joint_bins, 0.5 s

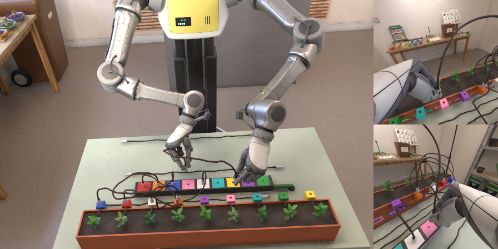R joints 55 26 -80 93 15 -95 151, 692 -62 127, 41 20 -89, 50 -87 3, 0, tips 16 39 135, 17 61 137, 7 48 67, -11 47 60. L joints 71 42 -88 75 56 -25 80, 826 107 196, 2 -46 -89, -100 0 -2, 0, tips 16 -38 135, 18 -60 137, 7 -48 67, -11 -47 60. Torso joints 803. Base. Camera 1483 -14 995, -76 -3 -65, 1 100 -6

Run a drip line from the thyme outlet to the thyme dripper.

123 117 120 100 122 147 132 0 127 126 130 127 130 129 128 128 128 128 128 128 116 113 130 109 116 136 129 0 126 141 135 125 115 136 128 128 128 128 128 127 128 128 128 128
